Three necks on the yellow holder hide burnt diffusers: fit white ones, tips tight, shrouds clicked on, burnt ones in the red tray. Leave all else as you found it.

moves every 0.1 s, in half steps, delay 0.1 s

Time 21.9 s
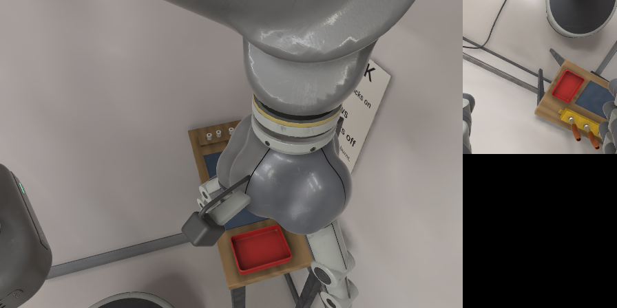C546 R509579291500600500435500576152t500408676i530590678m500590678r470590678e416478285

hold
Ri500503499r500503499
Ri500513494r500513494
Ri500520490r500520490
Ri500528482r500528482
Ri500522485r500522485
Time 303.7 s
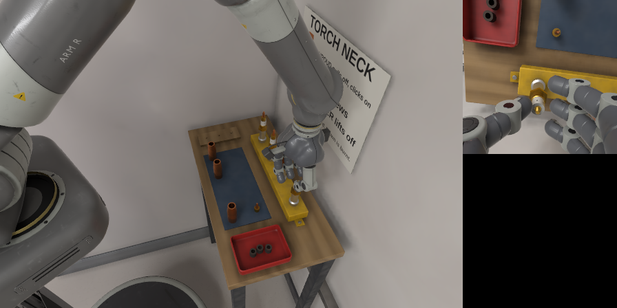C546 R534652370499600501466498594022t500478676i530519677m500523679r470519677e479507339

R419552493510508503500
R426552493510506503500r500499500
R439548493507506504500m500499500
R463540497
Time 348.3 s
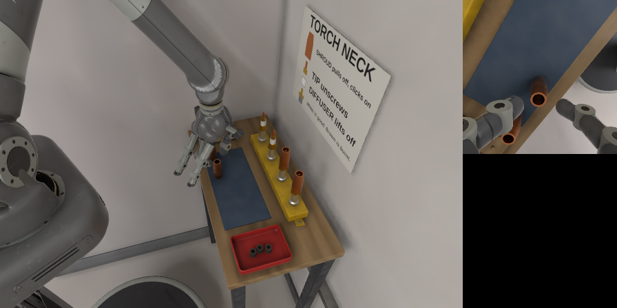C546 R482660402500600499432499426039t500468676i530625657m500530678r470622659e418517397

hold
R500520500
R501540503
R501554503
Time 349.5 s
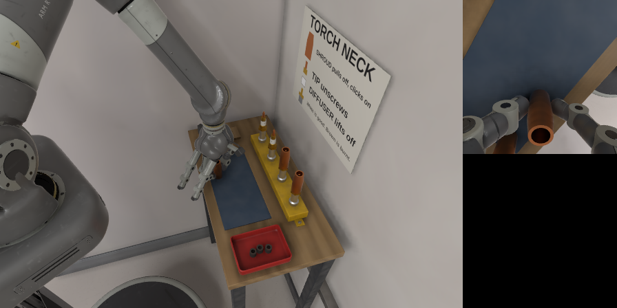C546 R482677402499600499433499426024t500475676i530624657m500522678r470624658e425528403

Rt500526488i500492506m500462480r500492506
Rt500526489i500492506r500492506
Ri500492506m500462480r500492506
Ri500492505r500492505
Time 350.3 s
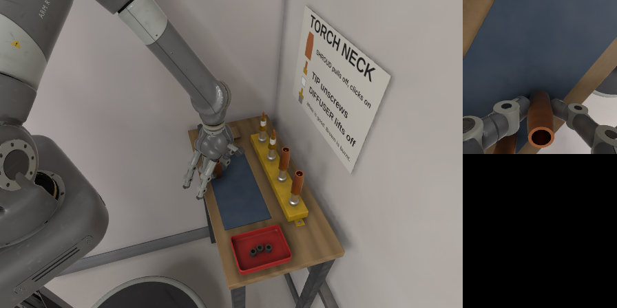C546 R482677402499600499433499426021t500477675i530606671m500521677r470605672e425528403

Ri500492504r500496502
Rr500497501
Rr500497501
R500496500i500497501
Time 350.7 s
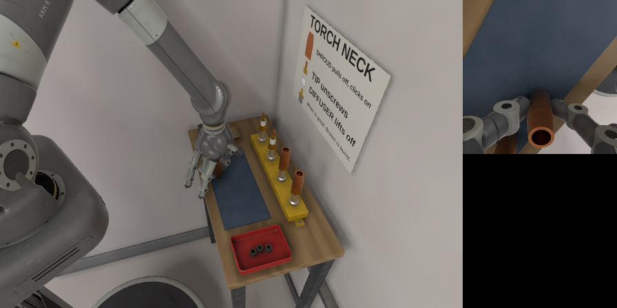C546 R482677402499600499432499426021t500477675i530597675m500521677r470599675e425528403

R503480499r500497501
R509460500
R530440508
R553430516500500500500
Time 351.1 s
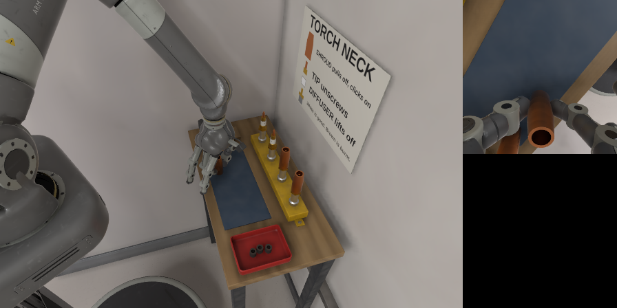C546 R484671402499600499432499426021t500477675i530595676m500521677r470595676e424525402

R572426520
R579426522
R581426523
R582426521
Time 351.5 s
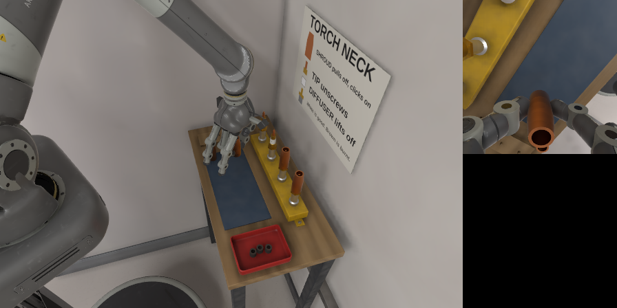C546 R500655407499600499432499426021t500477675i530594676m500521677r470595676e426520398

R582426521
R579426522
R577434523
R569450521
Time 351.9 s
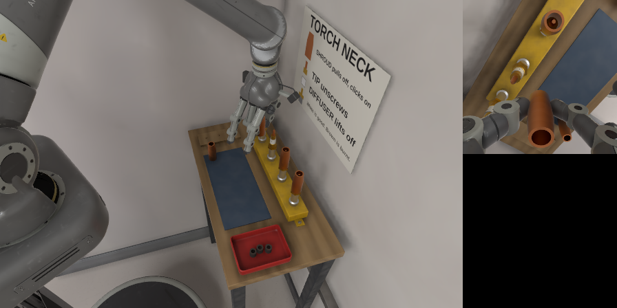C546 R515640411499600499432499426021t500477675i530594676m500521677r470595676e433519396

R544486511
R519518504
R503520502
hold
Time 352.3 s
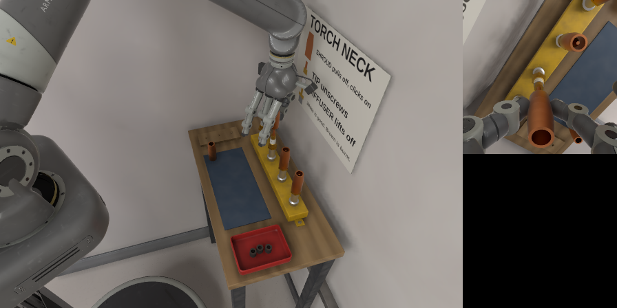C546 R526637414499600499432499426021t500477675i530594676m500521677r470595676e440522396

hold
hold
R500520500
R501540498
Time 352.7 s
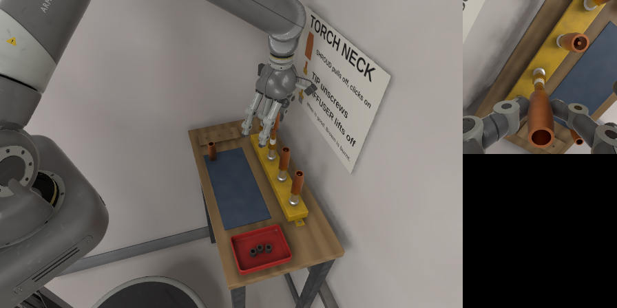C546 R526637414500600499432499426021t500477675i530594676m500521677r470595676e440523396

R503554499
R503556499
R498554499
R498548499
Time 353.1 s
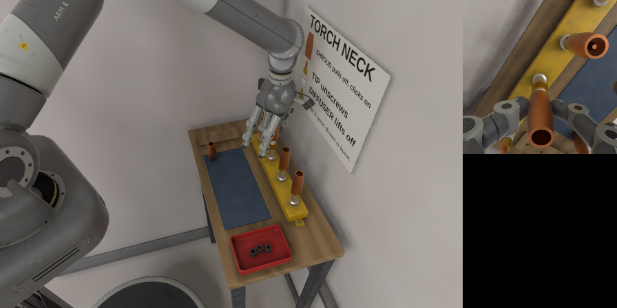C546 R526649414499600499432499426021t500477675i530594676m500521677r470595676e443529398

R500534500
R500520500
R498512499
R498514499
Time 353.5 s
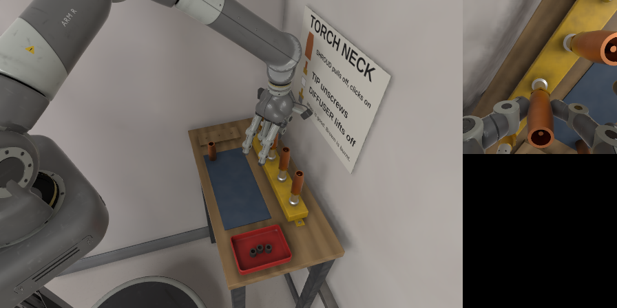C546 R526656414499600499432499426020t500477675i530594676m500521677r470595676e445533399

R498520499
R498522499
R498522499
R498520499
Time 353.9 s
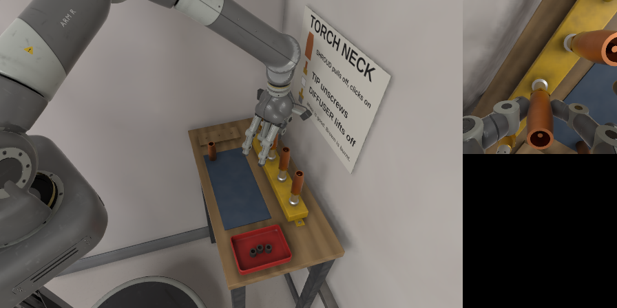C546 R526656414500600500432500426020t500477675i530594676m500521677r470595676e445534400

R498514499
R498506499
R498498499
R498494499
R500494500
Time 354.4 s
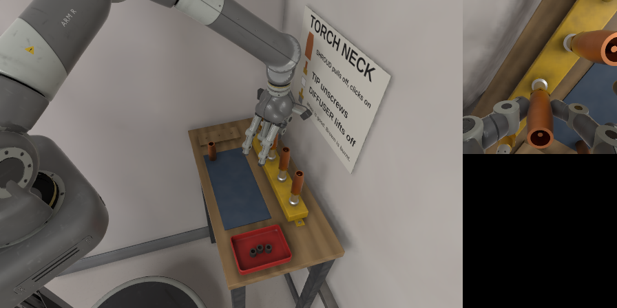C546 R526656414500600499433499426020t500477675i530594676m500521677r470595676e445533399

R500494500
hold
hold
R500498500
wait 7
R500496500500498500500t500518493m500472488
Rt500505498m500491497
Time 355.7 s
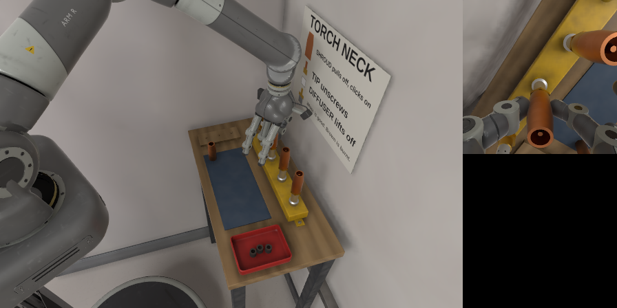C546 R526656414499600499432499426021t500477675i530594676m500521677r470595676e445533399

R500494500t500499500m500501500
R498492499500502500500t500498500m500502500
R498478499t500497500m500503500
R500458500t500496500i500502499m500504500r500502499
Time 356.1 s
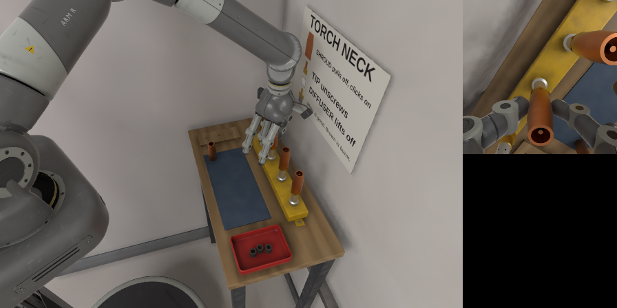C546 R526655414499600499433499426024t500475675i530594676m500523678r470595676e445533399

R500430500t500493500i500515492m500506500r500515492
R496414500500500500500t500495500i500517491r500517491
R478424502i500517490r500517490
R456450505i500515489r500515489
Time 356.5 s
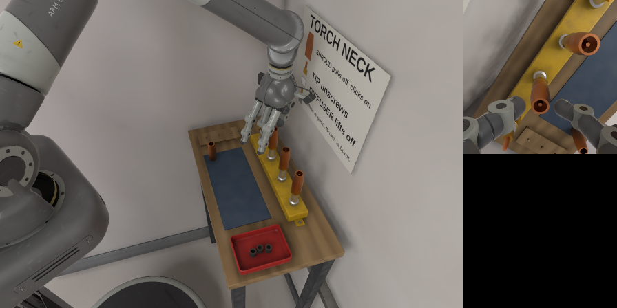C546 R526643414500600500432500426034t500470675i530602673m500528678r470602673e441524396

R431498512i500514490r500513490
R413538515r500510492
R407558514i500506495
R407558514t500499501r500503498
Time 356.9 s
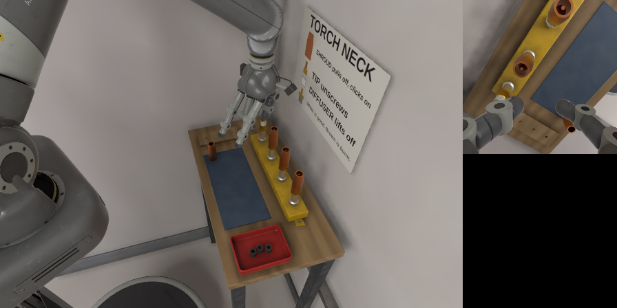C546 R511639417500600500433500426038t500469675i530623659m500530678r470622659e430519396

R405558513
R405556513i500501499
R412552512
R422548511
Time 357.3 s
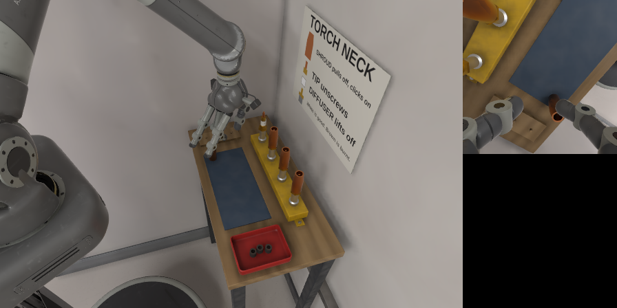C546 R491652420500600500432499426039t500468676i530624657m500530678r470625657e417520400

R443536507
R463522504
R483510502
hold
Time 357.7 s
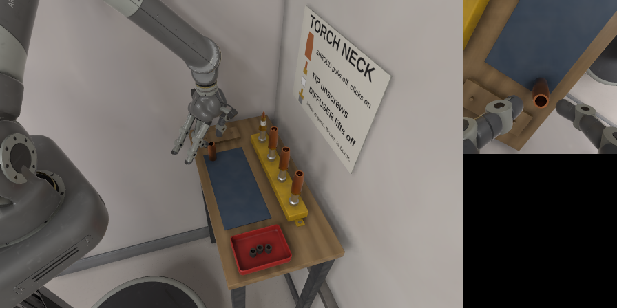C546 R477660421500600499432499426039t500467676i530624657m500530678r470625657e410522401

hold
hold
R499520502
R499542502
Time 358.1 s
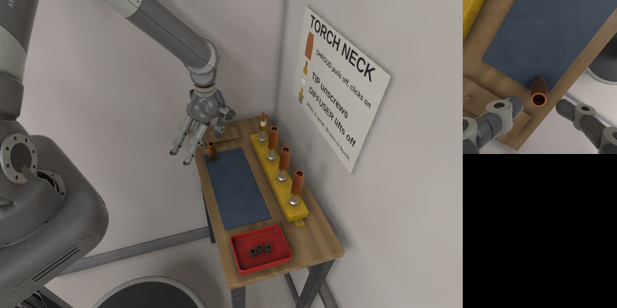C546 R477660422500600499432499426039t500467676i530624657m500530678r470625657e410522401

R500556500
R502558501
R500552500
R501540498t500505500m500497501
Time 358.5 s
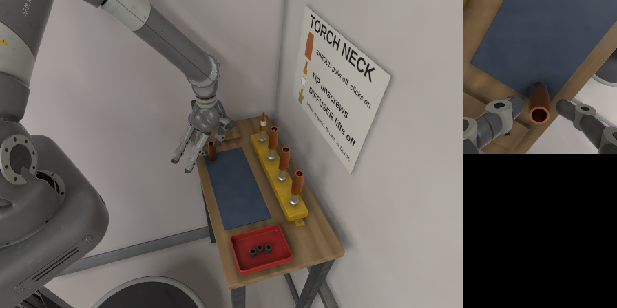C546 R477670422499600499432499426039t500467676i530624657m500530678r470625657e413530405

R498522499t500513500m500489501
R500506500501498498500m500489500
R500498500t500505499i500499501m500494498
Rt500512495i500495504m500482492r500497503
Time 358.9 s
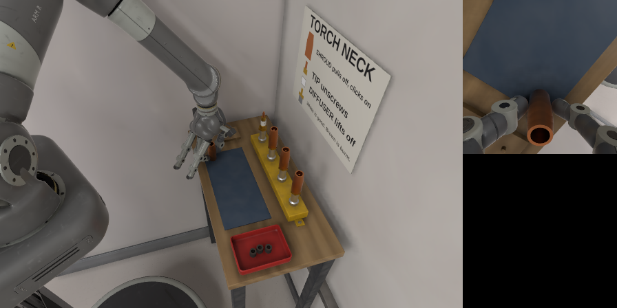C546 R477677422500600499433499426028t500474676i530624657m500525679r470625657e414534407

Rt500521490i500493506m500468484r500494505
Rt500526488i500492506m500461480r500491508
Ri500492506r500492506
Rt500525489i500492506m500461480r500492506
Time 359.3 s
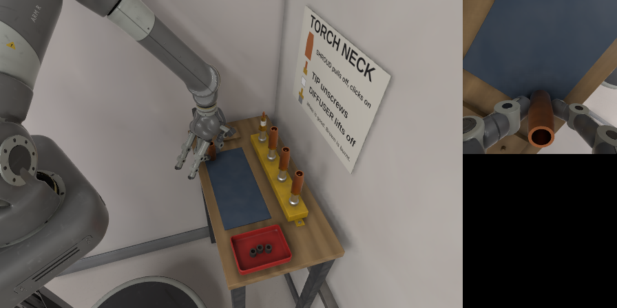C546 R477677422500600499433500426021t500478675i530618662m500522677r470619662e414533407

Ri500492505r500492506
R500500500500502500500i500492505r500492505
Ri500492505r500492505
Ri500492505r500495503
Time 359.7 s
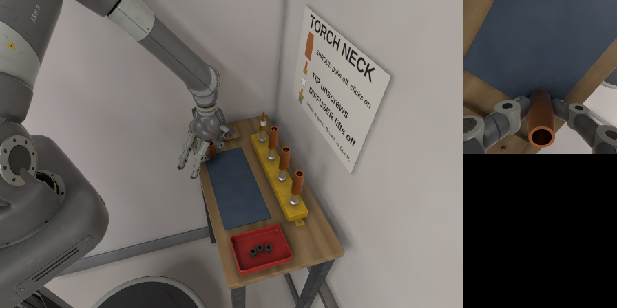C546 R477677422500600499433500426021t500478675i530609668m500521677r470610669e414533407

Ri500492504r500494503
Ri500491504r500494503
Ri500493504
Rr500495502
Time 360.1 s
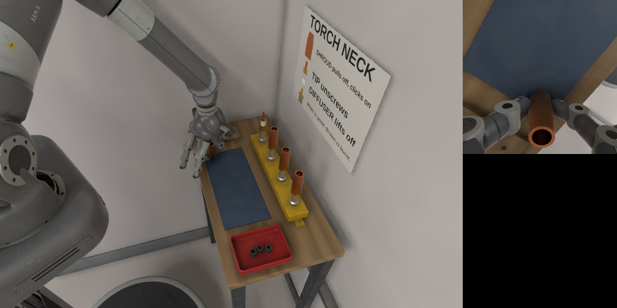C546 R477677422500600499433500426021t500478675i530599674m500521677r470602673e414533407

R500494500r500495502
R503478499
R511460501
R531442511
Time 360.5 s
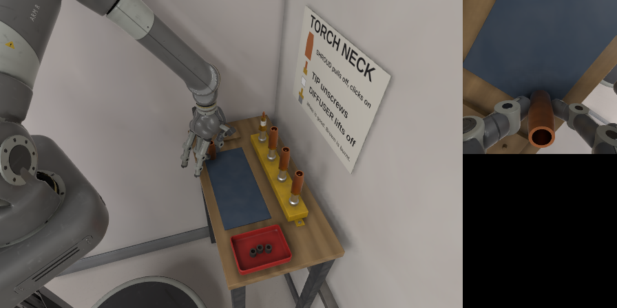C546 R477675422500600499433500426021t500478675i530595676m500521677r470596675e413532406

R552430518
R571426522
R578426524
R582424526
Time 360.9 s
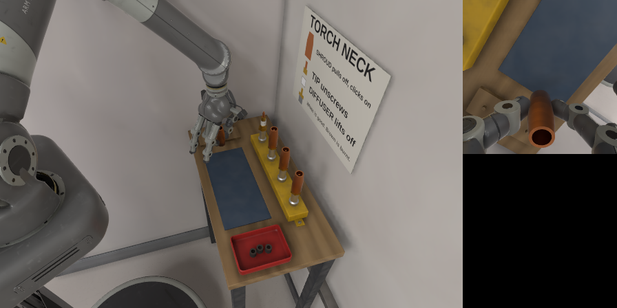C546 R485663425500600500433500426020t500478675i530595676m500521677r470596676e416527403

R581426528
R579426527
R579428527
R577434526
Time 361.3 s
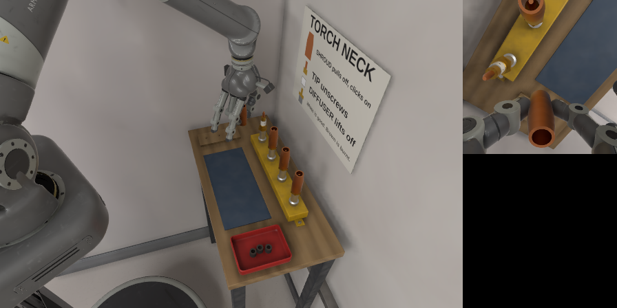C546 R505644431500600499433499426020t500478675i530595676m500521677r470596676e425525401

R569450521
R543486513
R519516506
R503520502
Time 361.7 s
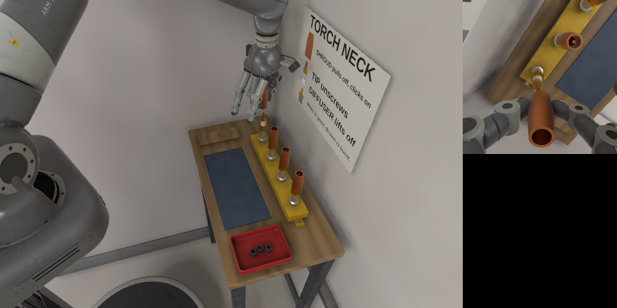C546 R519634436500600499433499426020t500478675i530595676m500521677r470596676e435528400

hold
hold
R500498500
R501502503
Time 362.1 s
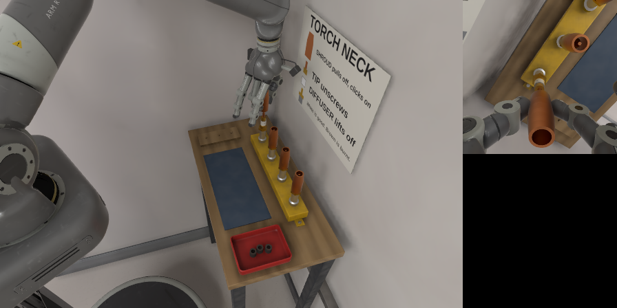C546 R520637436500600499433499426020t500478675i530595676m500521677r470596676e436529401

R502520501
R503538499
R503552499
R502556501
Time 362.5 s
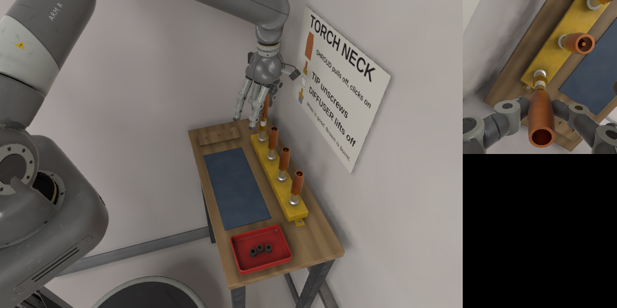C546 R520641436500600499433499426020t500478675i530595676m500521677r470596676e437532402

R500554500
R498550499
R501534498
R500518500
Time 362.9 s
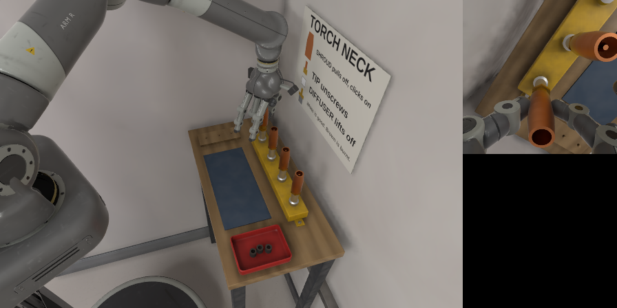C546 R520652436500600499433499426020t500478675i530595676m500521677r470596676e439539404

R500512500
R500514500
R500518500
R500522500
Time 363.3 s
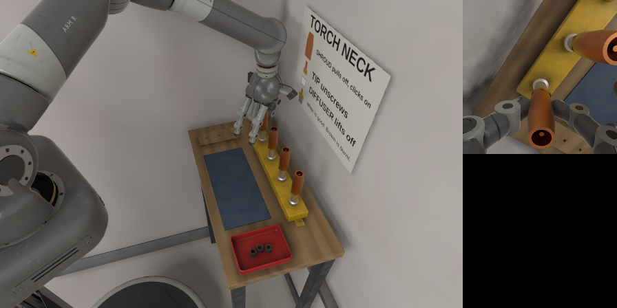C546 R520656436500600500433500426020t500478675i530595676m500522677r470596676e440540404

R500522500m500461481r500499501
hold
R501512498
R501504498
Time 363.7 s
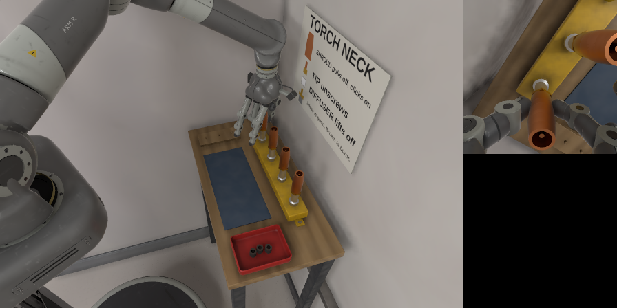C546 R520657436500600500433500426020t500479674i530595676m500522677r470596676e440541404

R500498500
R500492500
R501492498
hold
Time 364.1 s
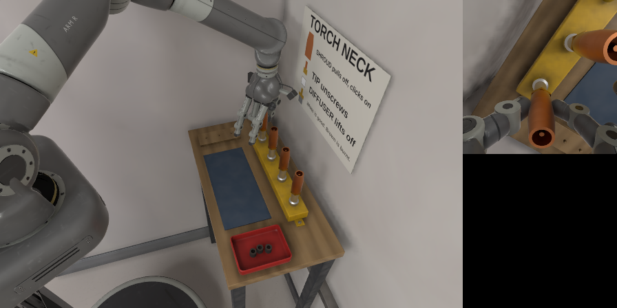C546 R520656436500600499433499426020t500478675i530595676m500522677r470595677e440540404

hold
R500498500
hold
hold
hold
R500498500
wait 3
R500496500t500518493m500471488
R503494499500498500500t500505498m500491497
Rt500499500m500501500
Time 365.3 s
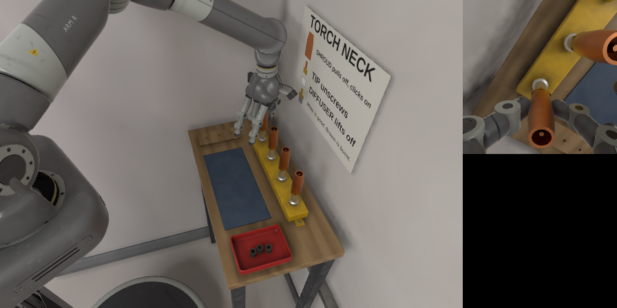C546 R520656436500600499433499426021t500478675i530595676m500522677r470595677e440540404

R500492500502502501500
R500476500t500499500m500500499
R501454498t500497500m500501500
R500428500t500490500i500508496m500507500r500508496
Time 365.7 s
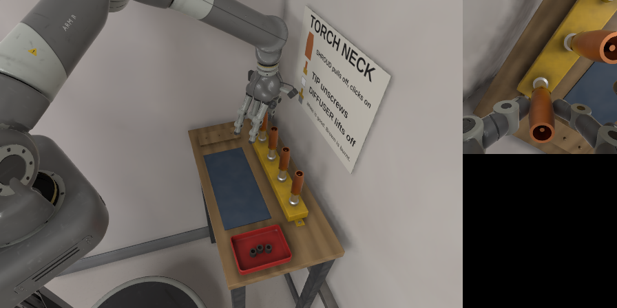C546 R520654436499600500432499426025t500476675i530595676m500525678r470595677e440538403

R495408497t500493500i500515491m500504500r500515491
R474408485t500487501i500517490m500512500r500517490
R447422468t500482501i500516490m500517500r500516490
R423440457t500479500i500514490m500520500r500514490
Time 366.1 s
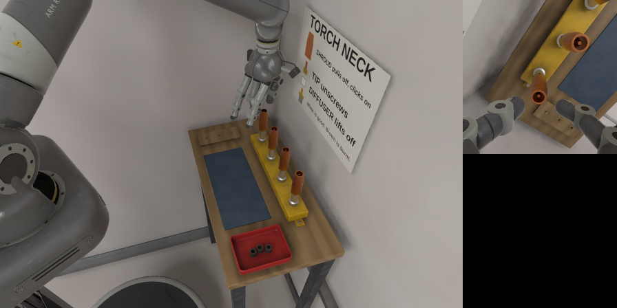C546 R519638436500600500432500426037t500470675i530604672m500529678r470604672e435527400

R411454450497500501500i500512491r500512491
R412464448t500490500i500508493r500508493
R422468451i500505496r500505496
R440476464r500502498
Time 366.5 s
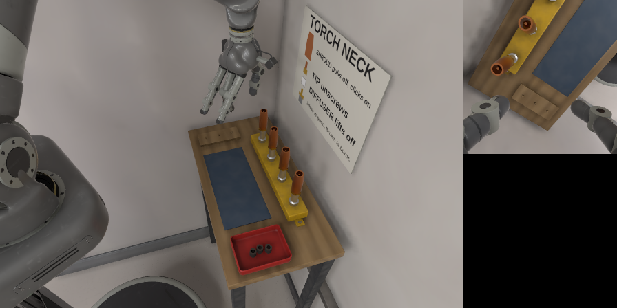C546 R503625426500600501432501426075t500451676i530622660m500549678r470621660e418510392

R460486477t500499500i500504496
R483496490i500502498
R495500497r500503497
Ri500503497
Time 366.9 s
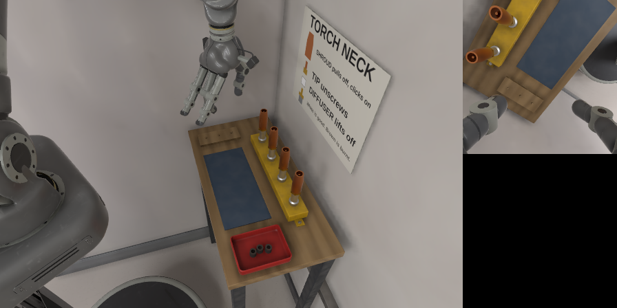C546 R491620419500600500432500426079t500448676i530623658m500550678r470622660e411503387

Ri500503497
hold
hold
Rr500503497
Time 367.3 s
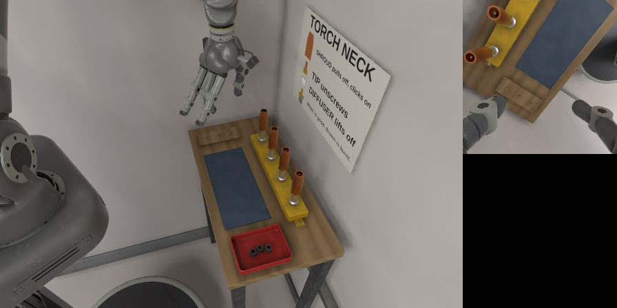C546 R491620419500600499432499426080t500448676i530622659m500550678r470623659e411503387

hold
hold
hold
hold
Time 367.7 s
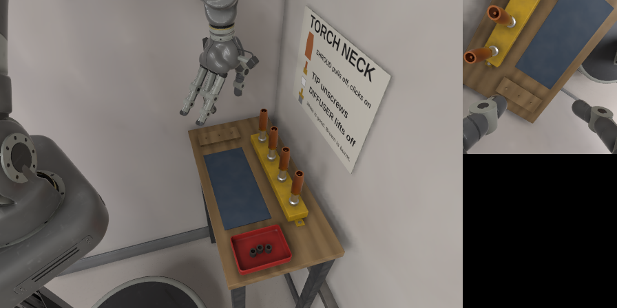C546 R491620419500600499432499426080t500448676i530622659m500550678r470623659e411503387

done
